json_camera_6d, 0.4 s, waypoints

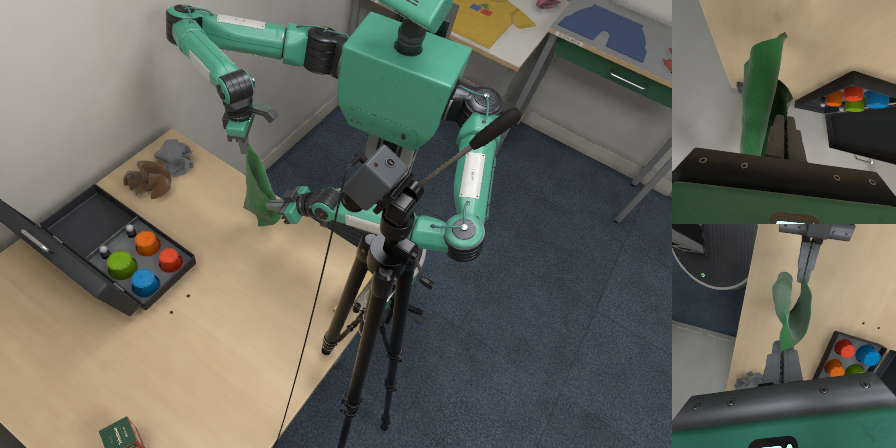R -253 -210 1434, -3 61 79, -13 78 -61, 2. L -192 -55 1529, -82 -1 58, -41 72 -56, 2. Base. Camera 1418, 11 -58 -81
{"right": {"position": [-0.253, -0.210, 1.434], "rotation": [0.991, 0.120, -0.056, -0.129, 0.782, -0.610], "gripper": 0.002}, "left": {"position": [-0.192, -0.055, 1.529], "rotation": [0.409, 0.695, 0.591, -0.406, 0.719, -0.565], "gripper": 0.002}, "base": [0.000, 0.000, 0.000]}

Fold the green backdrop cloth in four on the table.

{"right": {"position": [-0.242, -0.197, 1.451], "rotation": [0.973, 0.162, -0.166, -0.230, 0.747, -0.624], "gripper": 0.000}, "left": {"position": [-0.153, -0.042, 1.522], "rotation": [0.548, 0.704, 0.451, -0.448, 0.703, -0.552], "gripper": 0.000}, "base": [-0.001, 0.000, 0.000]}
